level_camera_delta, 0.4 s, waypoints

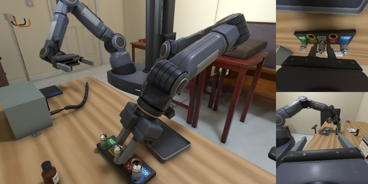R -246 220 695, 83 7 -56, -55 -7 -83, 110. L -49 333 321, -53 82 -21, 47 8 -88, 32. Camera 370, -1 45 89, 100 1 0

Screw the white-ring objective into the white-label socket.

R500500501500500500500 L498499499524483457500
